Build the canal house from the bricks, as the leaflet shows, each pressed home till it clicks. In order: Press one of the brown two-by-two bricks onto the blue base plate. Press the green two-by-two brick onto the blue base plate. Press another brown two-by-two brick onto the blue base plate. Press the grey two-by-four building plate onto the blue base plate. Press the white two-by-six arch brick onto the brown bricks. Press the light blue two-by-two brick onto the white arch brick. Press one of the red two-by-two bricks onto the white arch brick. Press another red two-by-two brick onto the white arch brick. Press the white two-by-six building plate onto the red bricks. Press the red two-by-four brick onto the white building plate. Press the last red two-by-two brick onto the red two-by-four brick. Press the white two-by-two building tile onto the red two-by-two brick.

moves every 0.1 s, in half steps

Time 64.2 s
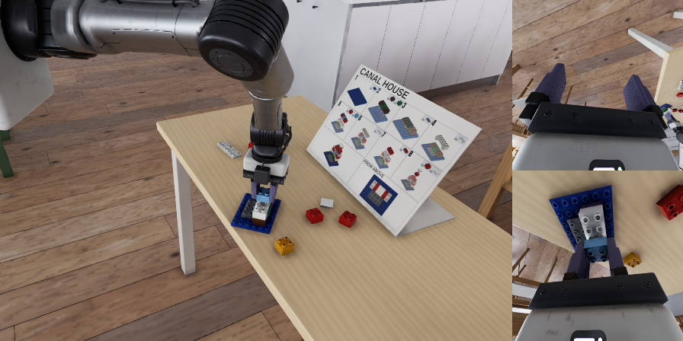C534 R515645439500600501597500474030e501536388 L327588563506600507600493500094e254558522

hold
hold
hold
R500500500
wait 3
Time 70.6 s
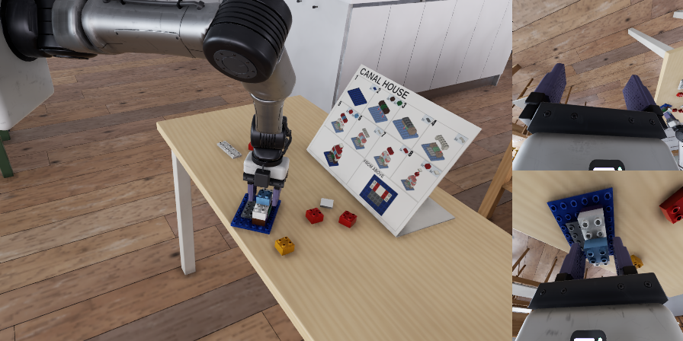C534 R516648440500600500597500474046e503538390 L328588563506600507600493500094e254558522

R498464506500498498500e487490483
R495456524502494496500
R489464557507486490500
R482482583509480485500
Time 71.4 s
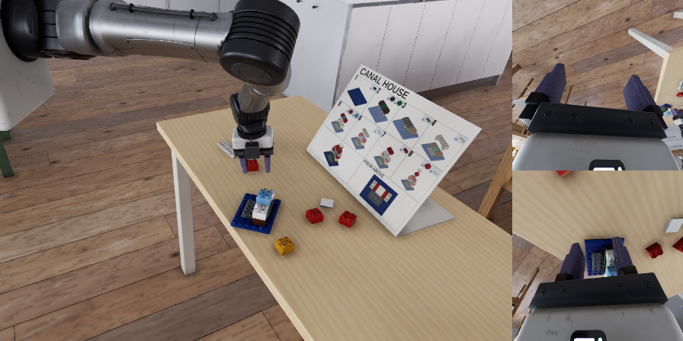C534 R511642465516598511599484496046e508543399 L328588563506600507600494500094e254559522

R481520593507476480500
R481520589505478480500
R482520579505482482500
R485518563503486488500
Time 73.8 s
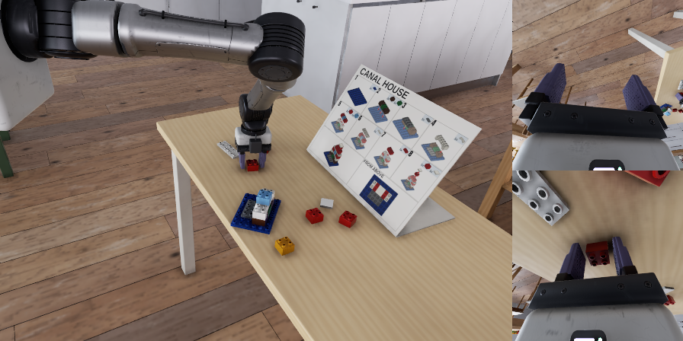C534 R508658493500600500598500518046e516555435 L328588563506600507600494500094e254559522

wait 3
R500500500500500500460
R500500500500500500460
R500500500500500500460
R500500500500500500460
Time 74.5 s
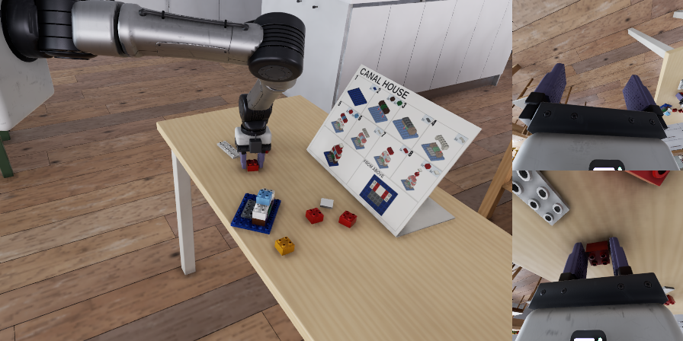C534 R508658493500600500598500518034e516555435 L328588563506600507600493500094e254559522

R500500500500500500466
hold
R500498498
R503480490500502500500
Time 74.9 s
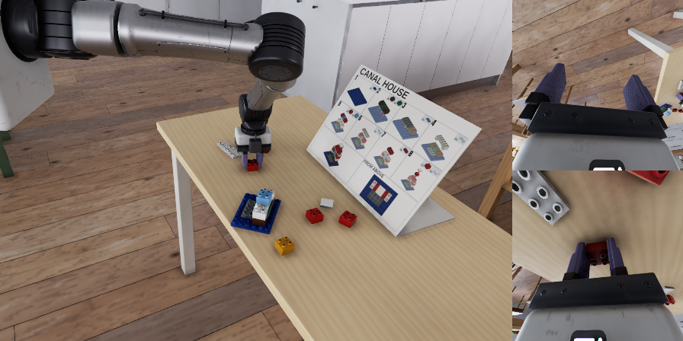C534 R508658493500600500598500518030e516555434 L328588563506600507600493500094e254559522

R507462478500504500500
R513456451500512500500
R518458427500522500500e489478410 Le502500500
R521464415500528500500e483480399
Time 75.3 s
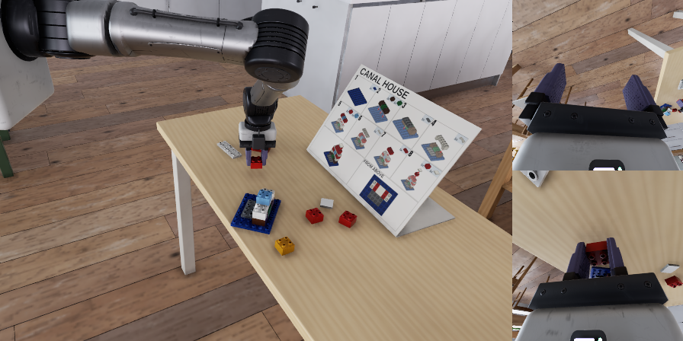C534 R511649481500600500600500506030e515551421 L328588563507600507600493500094e254559522

R521470413500530500500
R521474411498532500500
R521476413500530502500
R520480421500526502500
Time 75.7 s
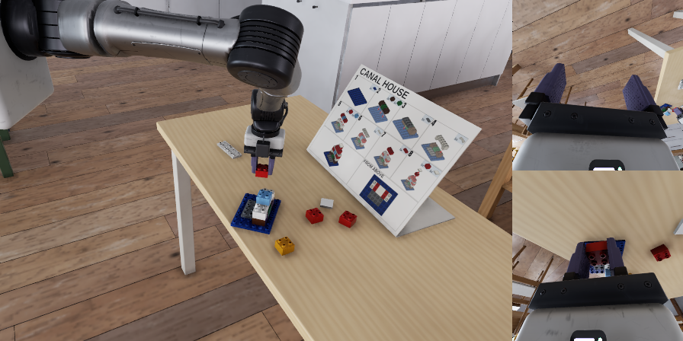C534 R515643462499600500599501484030e509546401 L328588563507600507600493500094e254559522

R518486429500522500500
R515494443500516500500e478486455
R512502455500510500500e482496467
R509510474e491504482
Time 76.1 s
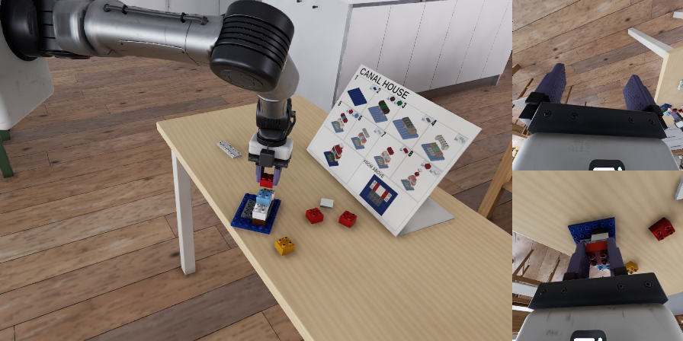C534 R518642451500600501596501474030e504543391 L328588563506600507600493500094e254559522

R503514488e500504500
R500512496e502504504
Re502502506
hold
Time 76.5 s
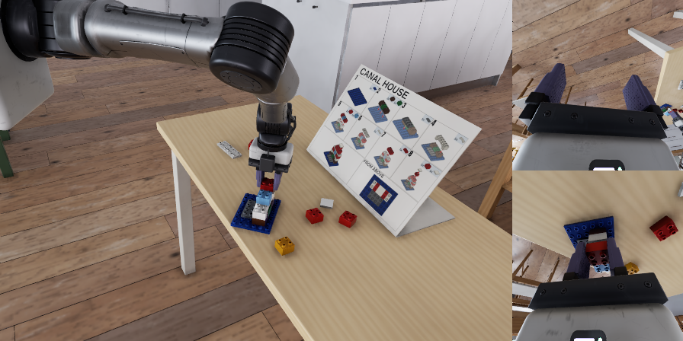C534 R518644450500600500597501474030e504543391 L328588563506600507600494500094e254559522

hold
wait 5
R500502496
R497504490
R497506490
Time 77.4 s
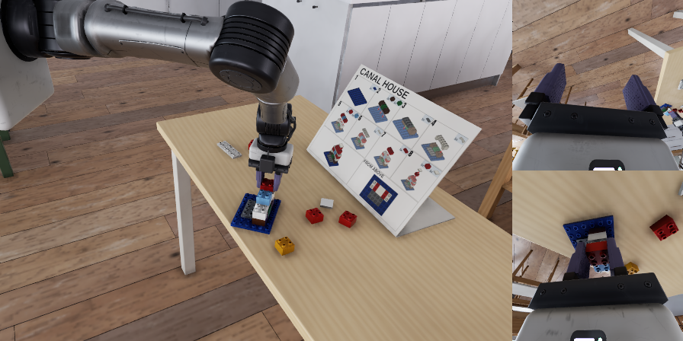C534 R518645449500600500597501474030e504543391 L328588563506600507600493500094e254559522

R500506496498500500500
R500506500
R500506502
R500506500
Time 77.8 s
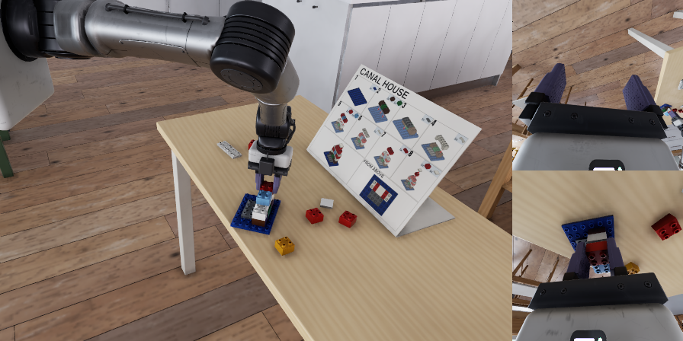C534 R518646449500600500597500474030e505543392 L328588563506600507600493500094e254559522

R500506500
R500508500
R500510500
R498514500
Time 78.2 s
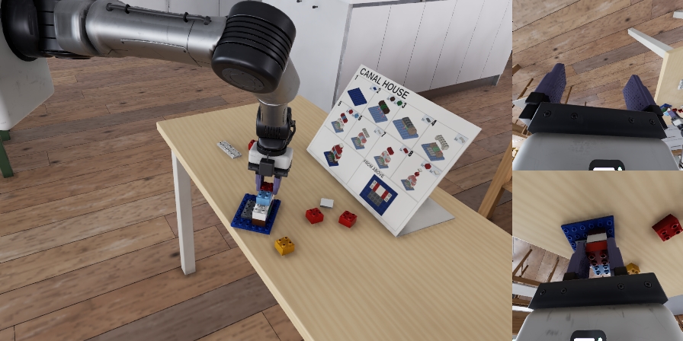C534 R518647449499600499596501474030e505543392 L328588563507600507600493500094e254559522

R498516500
hold
hold
R498506500
R500502500
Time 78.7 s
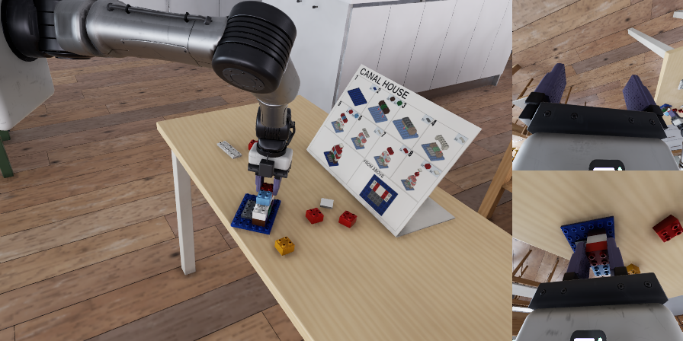C534 R518647449500600500596500474030e505543392 L328588563506600507600493500094e254559522

hold
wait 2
R500500500500500500516
hold
hold
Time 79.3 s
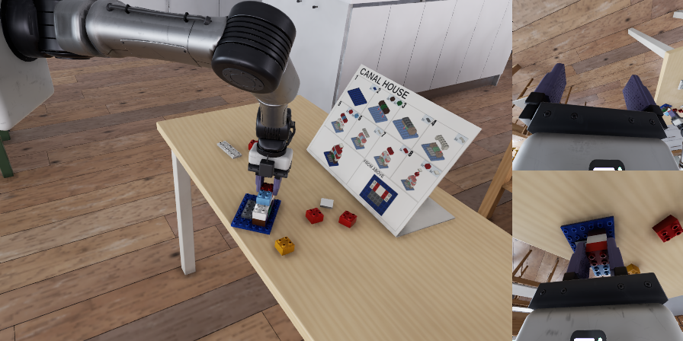C534 R518647449500600500596500474033e505543392 L328588563506600507600493500094e254559522

hold
hold
hold
R500498500
R502478500500498498500
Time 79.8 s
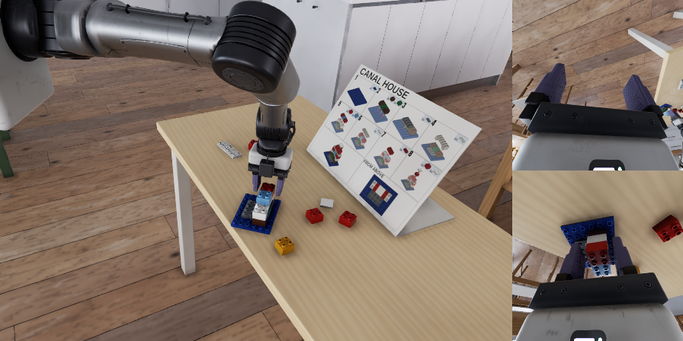C534 R518647449500600500596500474046e505543392 L328588563506600507600493500094e254559522

R506458496500494496500e485486475
R521454489499486490500e480482467
R535462484499476486500e483482473
R545476480499472482500
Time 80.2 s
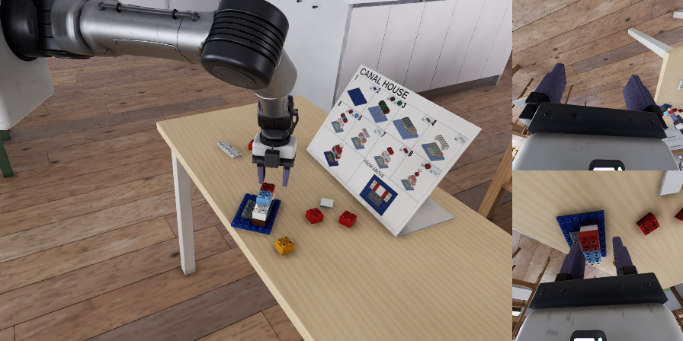C534 R522638447506600500599494484046e502540387 L328588563507600507600493500094e254559522

R547490479497472482500
R547498479495470482500
R545502480495470482500
R543506480495472480500e498500496
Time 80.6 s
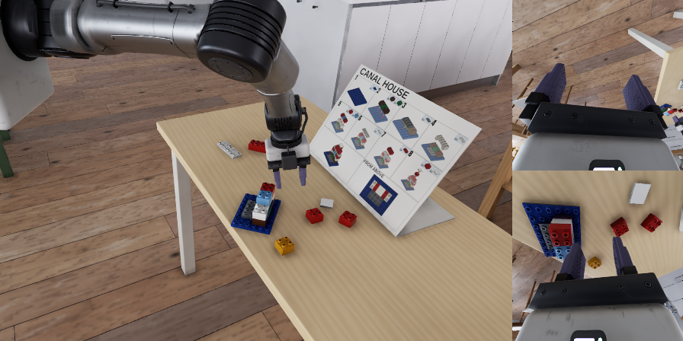C534 R532637442519598499598481506046e501537386 L328588563506600507600493500094e254559522

R543510480495472480500e500504500
R543516480493472482500e502504502
R541522480491472482500
R533528486491474482500
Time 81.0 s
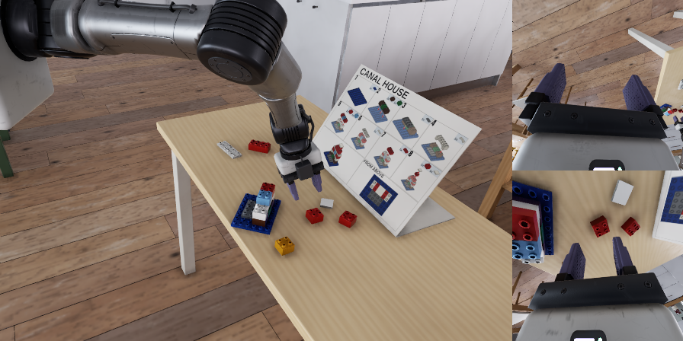C534 R541641438532595500591469527046e501538387 L328588563506600507600493500094e254559522

R524534491493478484500
R514536493493486488500
R504532498496490492500
R500518500
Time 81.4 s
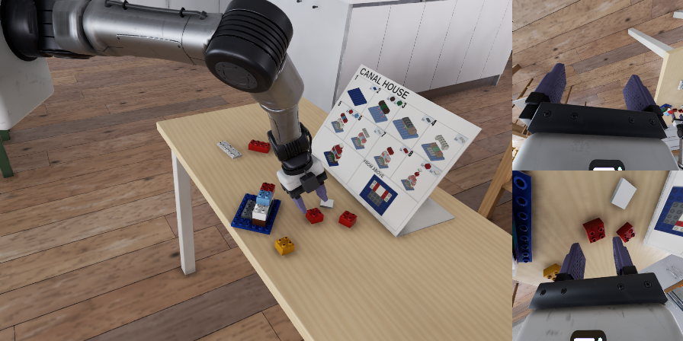C534 R544648436540592500584463539046e504542390 L328588563506600507600494500094e254559522

R500506500
R500502500500500500500
R500500500
hold
hold
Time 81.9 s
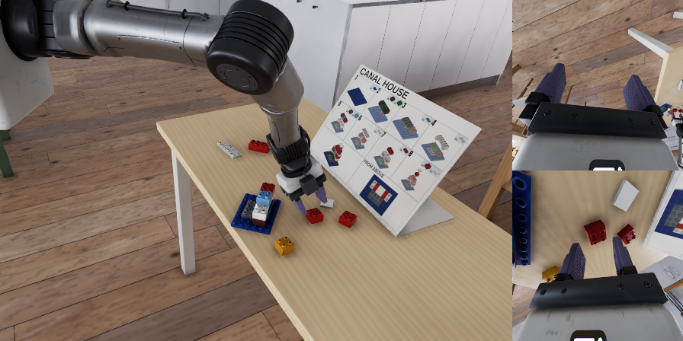C534 R544649436541591500584463540046e504542390 L328588563506600507600493500094e254559522

hold
R504506500499500512500
R508514500499500522500e516486533
R512516499500500530500e520486545
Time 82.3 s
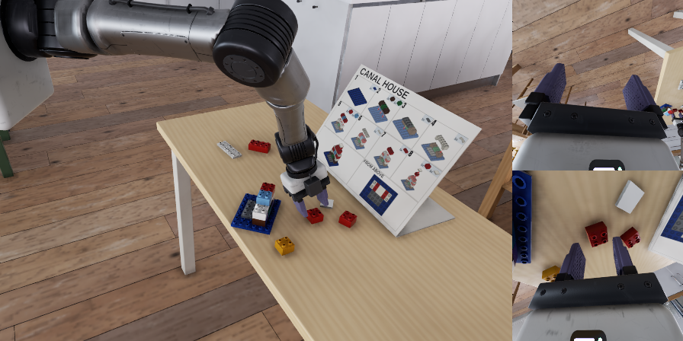C534 R545651436531595500587472540046e506541394 L328588563506600507600493500094e254559522

R510514499500500532500e518488543
R508514502500502532500e516502537
R506516502500502532500
R504518502501500528500
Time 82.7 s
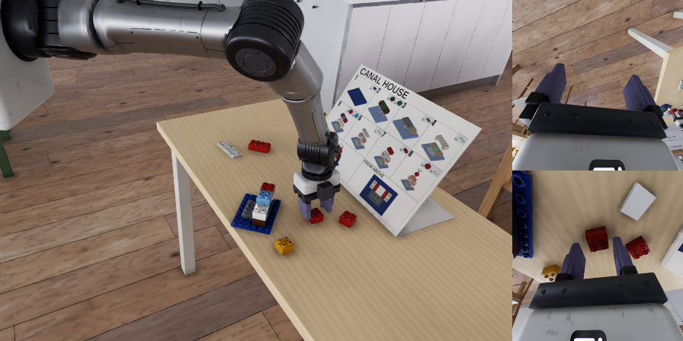C534 R547654436508600500592493539046e509541401 L328588563506600507600493500094e254559522

R504518502501500522500
R502520502501500512500
R500522500
R500516500
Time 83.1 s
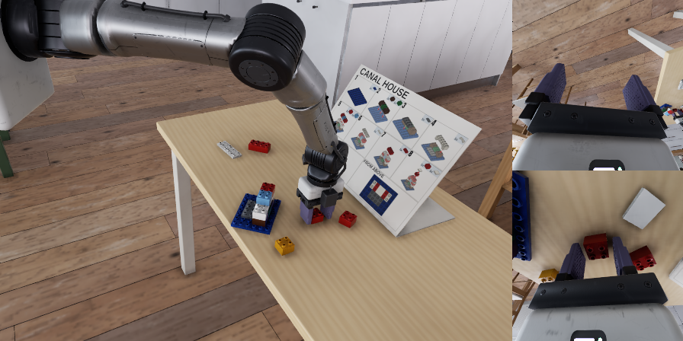C534 R548658436500600500592500540046e510546404 L328588563506600507600493500094e254559522

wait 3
R500500500500500500460
R500500500500500500460
R500500500500500500460
hold
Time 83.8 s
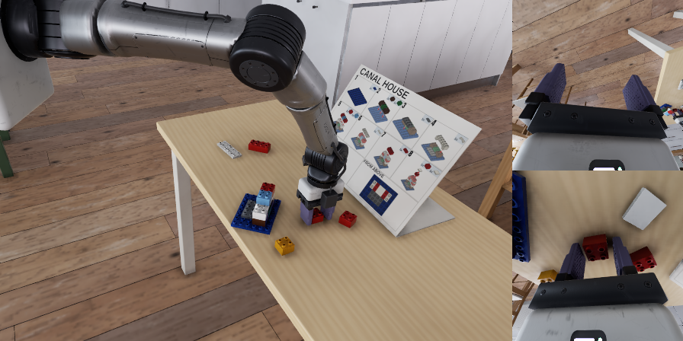C534 R548658437500600500592500540042e511547404 L328588563506600507600493500094e254559522

hold
R500500500500500500463
hold
hold
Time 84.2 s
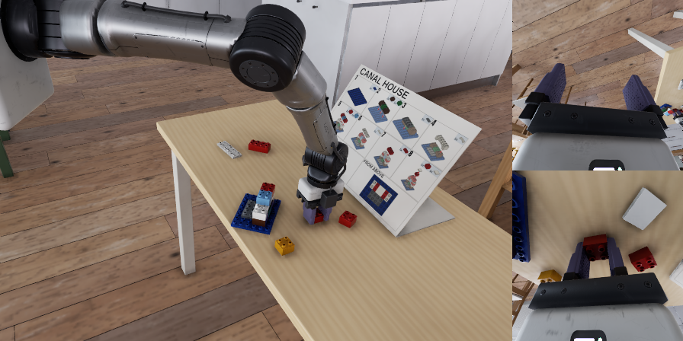C534 R548658437500600500592500540030e511547404 L328588563506600507600493500094e254559522

R494488498500502500500
R486468497500504500500
R474452491500512500500
R455446488500522502500
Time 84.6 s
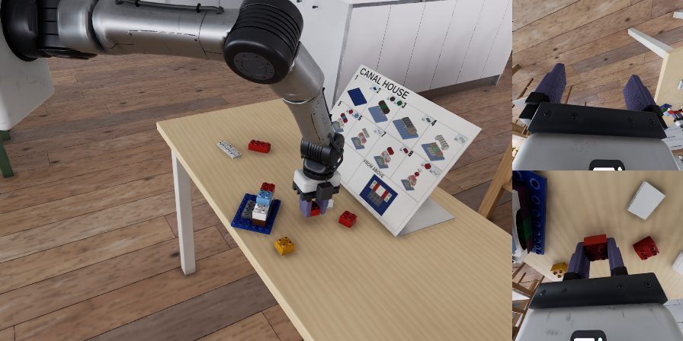C534 R544651435501600500594499534030e509542400 L328588563507600507600493500094e254559522

R443448487500530502500
R439456489500534500500
R439462489500536500500
R441464489500534502500
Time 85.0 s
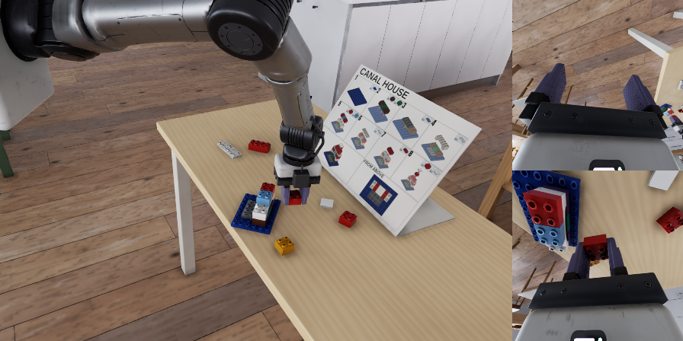C534 R531642433501600500600499509030e504531393 L328588563506600507600493500094e254559522

R441466487500534502500e474464471
R439470485500534500500e474468471
R439480487500532500500
R441496489500528502500
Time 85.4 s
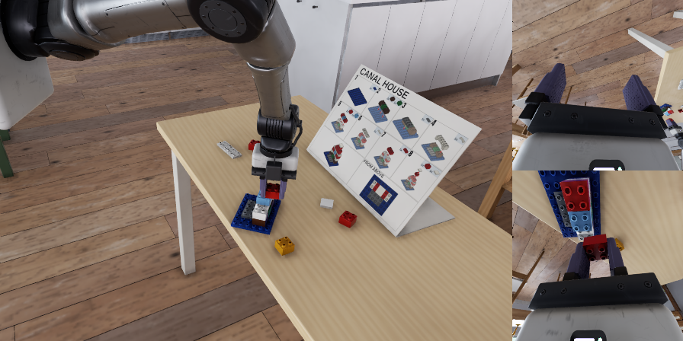C534 R520636431501600500599499488030e498523388 L328588563506600507600493500094e254559522

R453514490500524502500
R472532494500518500500
R488538497500512500500
R496532500
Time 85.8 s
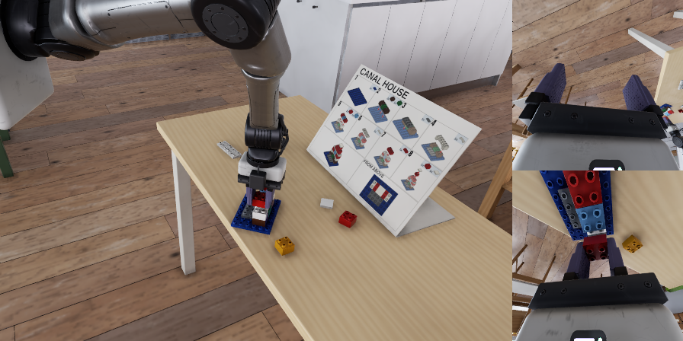C534 R513643429500600500597500474030e500526389 L328588563506600507600494500094e254559522

R500520500
hold
hold
hold
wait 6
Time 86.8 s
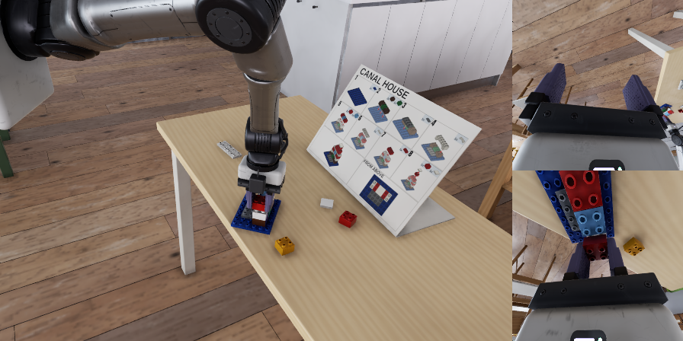C534 R513644429500600500597500474030e501527390 L328588563506600507600493500094e254559522

R502502504
R502504508
R502506506
R500506502
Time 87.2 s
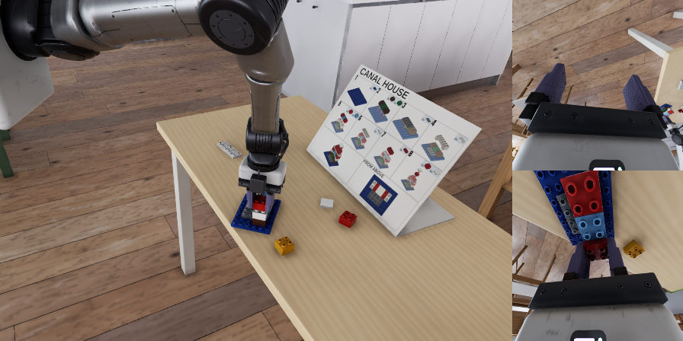C534 R513645430500600500597500474030e502528391 L328588563506600507600493500094e254559522

R500506500
R500506500e500508498
R500506500e500508498
R500506500e502506500
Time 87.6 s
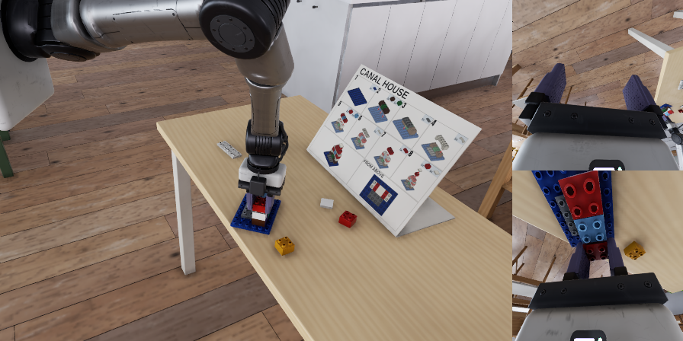C534 R513646430500600500597500474030e502529391 L328588563506600507600494500094e254559522

R500508500e504506504
R500510500
R500512500
R500514500
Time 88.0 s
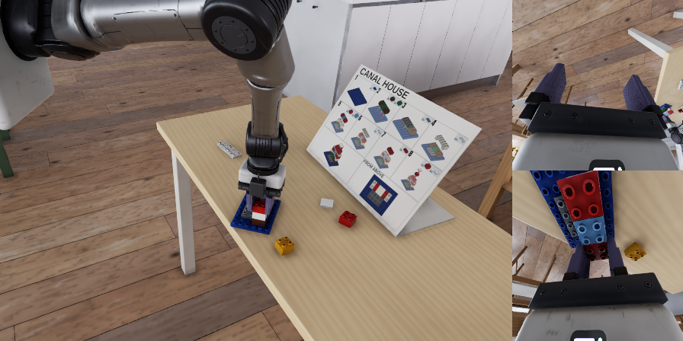C534 R513647430500600500596500474030e502530391 L328588563507600507600493500094e254559522

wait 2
R500506500
R500502500
hold
R500500500500498500500
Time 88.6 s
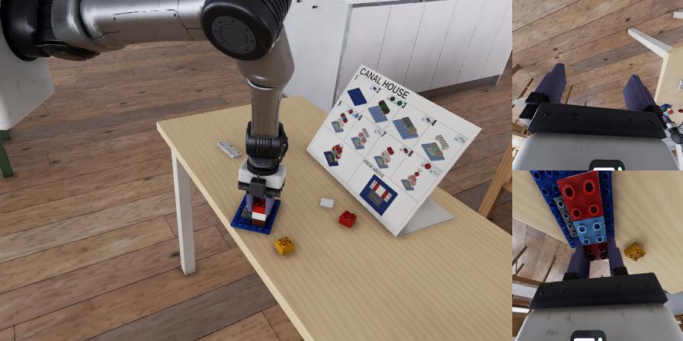C534 R513647430500600500596500474030e502530391 L328588563506600507600493500094e254559522

hold
hold
R500500500500500500512
hold
hold
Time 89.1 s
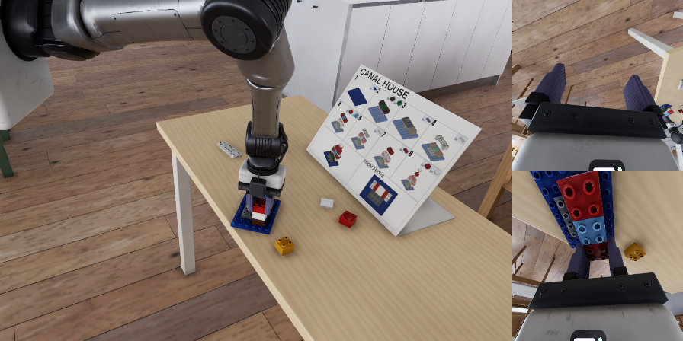C534 R513647430500600500597500475033e502530391 L328588563506600507600493500094e254559522

hold
R500496500
R500476502
R498452508500496498500
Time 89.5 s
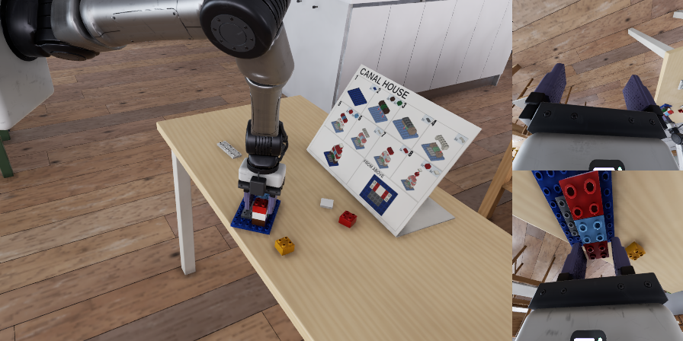C534 R513645431500600500597500475042e502528391 L328588563506600507600494500094e254559522

R492442532504488496500e481472483
R481450561506480496500e492486492
R472476584508476494500e511512511
R471502596508472492500e528534531
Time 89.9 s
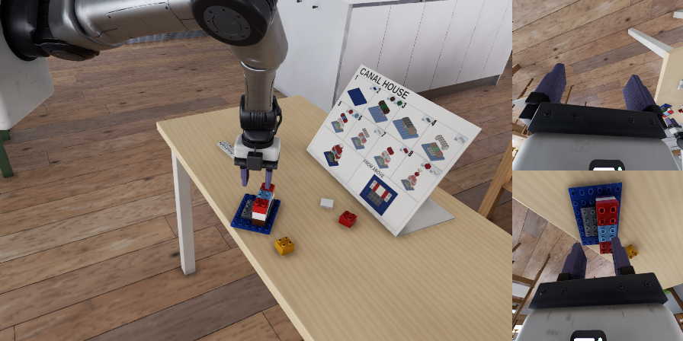C534 R511636439503600503599497485042e500525390 L328588563506600507600493500094e254559522

R471516600509470489500
R471520598509470489500
R469522598509470487500
R469524600507468488500
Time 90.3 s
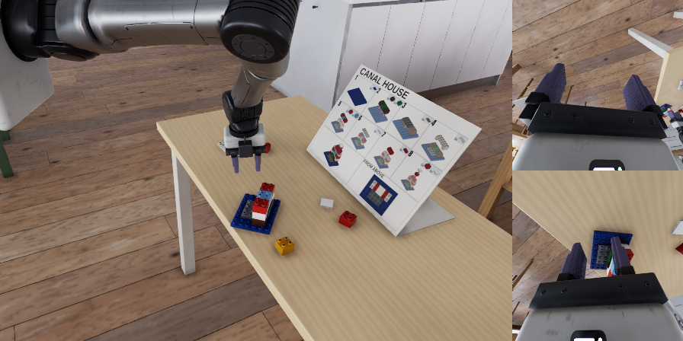C534 R504640463510599511599489509042e508535401 L328588563506600507600494500094e254559522

R469524598507468486500
R471522596507470486500
R471522596505470486500
R471522598505470486500
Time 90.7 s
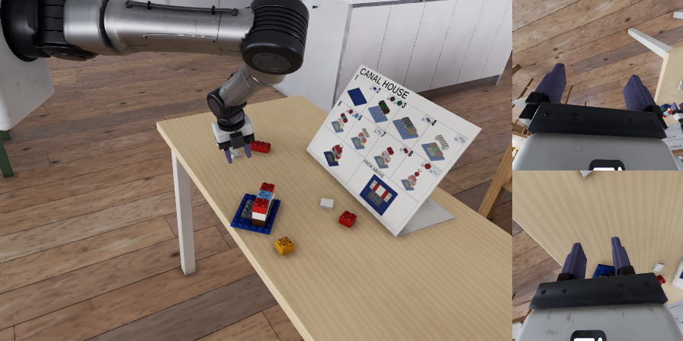C534 R498644483517597519593478530042e514546418 L328588563506600507600494500094e254559522

R471522598505472486500
R471522596505474486500
R473522588503478488500
R476520575501482490500
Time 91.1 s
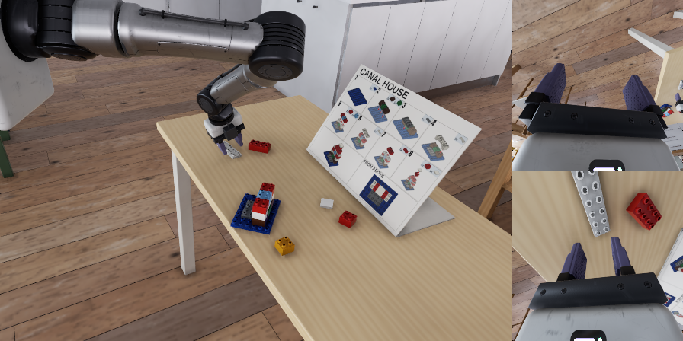C534 R493649502522594525584469545042e516556437 L328588563506600507600494500094e254559522

R483518559502486492500
R488516541502492494500e495516548
R493510520e495508528
R498502508502498500500
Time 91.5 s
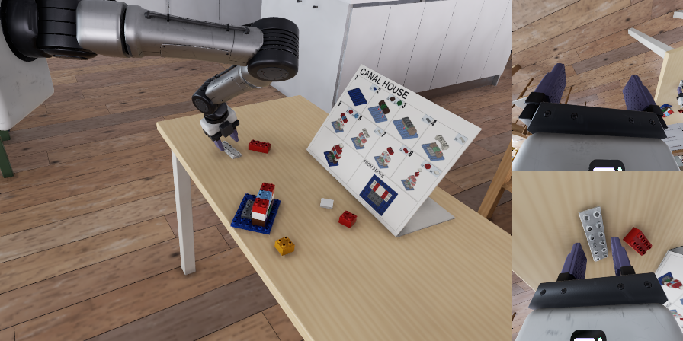C534 R489652513525593528578464551042e515560447 L328588563506600507600494500094e254559522

hold
R502500498500500500500
hold
hold
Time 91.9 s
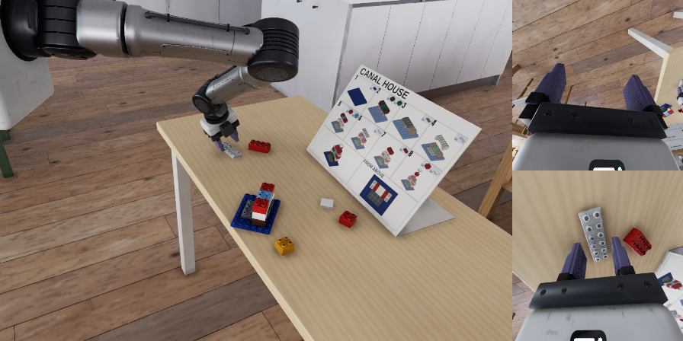C534 R489653513524593528578464552042e515560447 L328588563506600507600493500094e254559522

hold
hold
R502506502490500509497
R502512504481500517500
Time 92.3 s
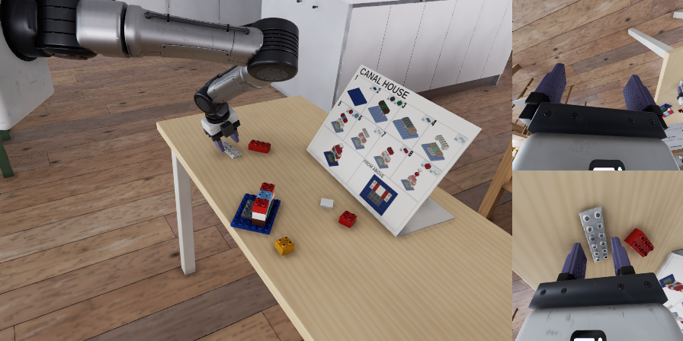C534 R489653513522594526579467552042e515560447 L328588563506600507600494500094e254559522

R504514508475500521500
R504514506473500521500
R502512504475500521500
R500510504479500519500
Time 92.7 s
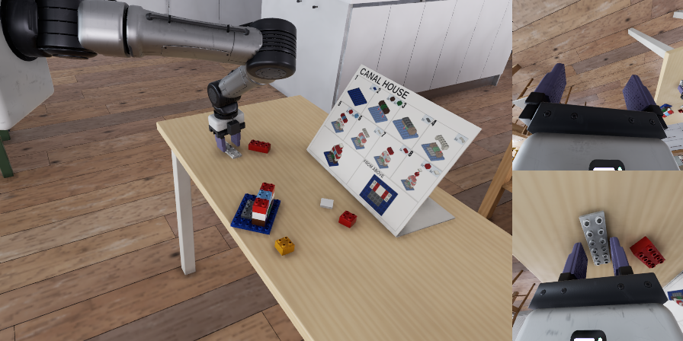C534 R490656514507599508582490556039e514561451 L328588563506600507600494500094e254559522

R502512504485500513500
R502514502490500507500
R500510500496500504500
hold
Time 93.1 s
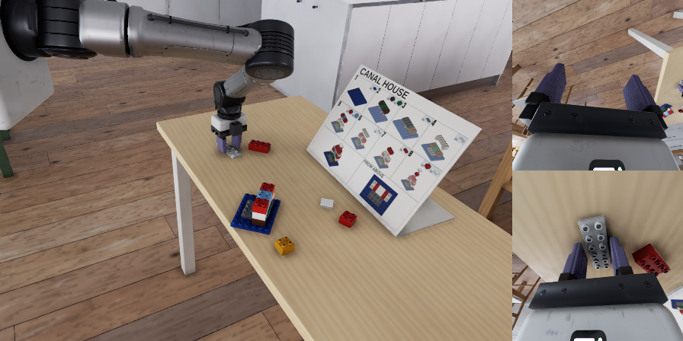C534 R490659515500600500582500557039e514563454 L328588563506600507600494500094e254559522

hold
hold
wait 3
R500500500500500500461
hold
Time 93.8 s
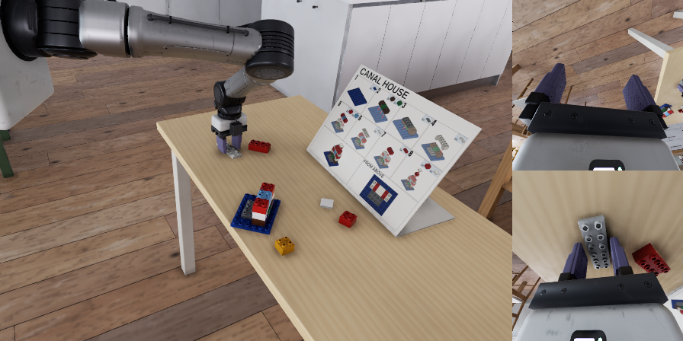C534 R490658515500600500582500557039e514563454 L328588563506600507600493500094e254559522

hold
hold
hold
hold
